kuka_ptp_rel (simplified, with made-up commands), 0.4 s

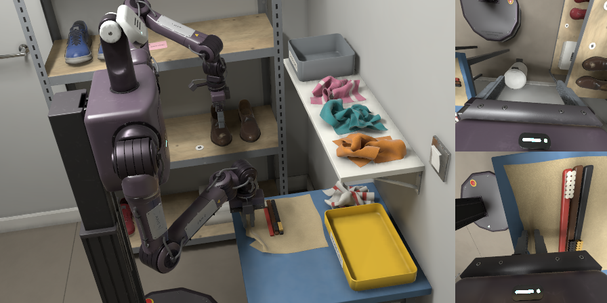R joints -1 8 -43 109 22 -103 114, 353 -24 16, 1 0 -100, 100 -3 1, 13. L joints 7 114 -21 129 -65 10 125, 320 400 181, 0 0 -100, 0 100 0, 110. Torso joints 763. Base. Camera 240 -1318 1207, 4 82 -57, 99 -12 -9

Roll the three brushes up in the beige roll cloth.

R: PTP_REL {A1 0.06, A2 0.94, A3 -1.08, A4 1.88, A5 0.18, A6 -1.41, A7 1.03}
R: GRIP(36.7)
L: PTP_REL {A1 -0.08, A2 -0.04, A3 0.07, A4 -0.06, A5 -0.02, A6 0.00, A7 -0.03}
